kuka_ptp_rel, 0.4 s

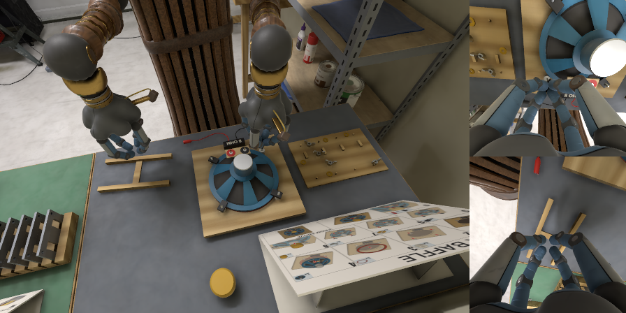R joints 9 -19 4 121 1 -101 28, 382 -313 103, 0 0 -100, 76 -64 0, 17, tips 0 -18 179, 18 0 179, 0 18 178, -18 0 179. L joints -30 1 4 100 0 -101 154, 501 42 90, 0 1 -100, 63 -78 0, 13, tips 0 16 176, 12 0 177, 0 -17 176, -11 0 177. Torso joints 623. Base. Camera 860 -173 621, -53 18 -83, 39 92 -4

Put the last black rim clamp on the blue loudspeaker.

L: PTP_REL {A1 0.09, A2 -0.24, A3 -0.01, A4 -1.12, A5 0.26, A6 1.64, A7 -0.92}
L: GRIP(0.0)
